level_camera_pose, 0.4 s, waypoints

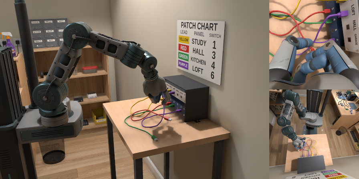R 105 404 1084, 25 84 48, 84 6 -55, 17, tips 0 -18 158, -15 0 129, 0 18 158, 23 0 97. Base. Camera 1372, -1 30 95, 100 4 0
R526601521525584548584506445017t500500500i500500500m500500500r500500500 B500500500

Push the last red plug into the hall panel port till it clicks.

R527602521499584554599508489017i497500497r501500502
